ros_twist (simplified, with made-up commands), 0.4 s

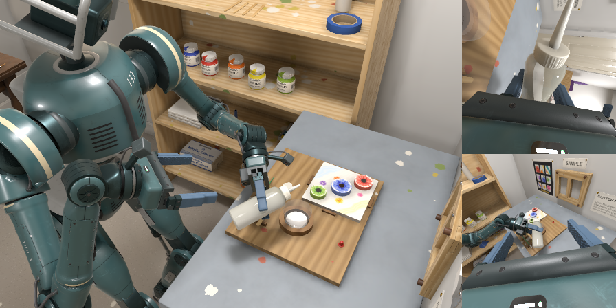R 397 -78 1170, 51 77 -38, 84 -54 3, 110. L 469 70 964, 57 -75 -33, 7 -36 93, 52. Base. Camera 753 -504 1726, -40 62 -67, 85 52 -3

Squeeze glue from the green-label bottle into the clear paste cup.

right_twist: {linear: {x: 0.000, y: 0.000, z: 0.000}, angular: {x: 0.00, y: 0.00, z: 0.00}}
right_gripper: {position: 0.110}
left_twist: {linear: {x: 0.137, y: 0.004, z: -0.002}, angular: {x: 0.88, y: -0.79, z: -0.15}}
left_gripper: {position: 0.049}
cmd_vel: {linear: {x: 0.000, y: 0.000}, angular: {z: 0.000}}
